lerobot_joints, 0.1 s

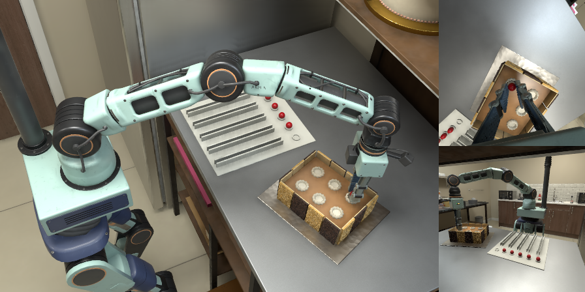R joints 18 62 -24 47 22 75 -9, 630 -312 101, 0 0 -100, -46 -89 -1, 20. Torso joints 386. Base. Camera 6 -821 1140, 27 58 -77, 91 -42 1
{"j1.pos": 18.3, "j2.pos": 62.1, "j3.pos": -24.3, "j4.pos": 46.5, "j5.pos": 22.5, "j6.pos": 74.7, "j7.pos": -9.3, "grip.pos": 15, "t1.pos": 386.2, "forward.pos": 0.0, "left.pos": 0.0, "turn_left.pos": 0.0}

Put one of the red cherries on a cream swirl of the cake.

{"j1.pos": 18.2, "j2.pos": 62.3, "j3.pos": -24.2, "j4.pos": 46.9, "j5.pos": 22.5, "j6.pos": 74.1, "j7.pos": -9.3, "grip.pos": 14, "t1.pos": 386.3, "forward.pos": 0.1, "left.pos": -0.1, "turn_left.pos": 0.0}
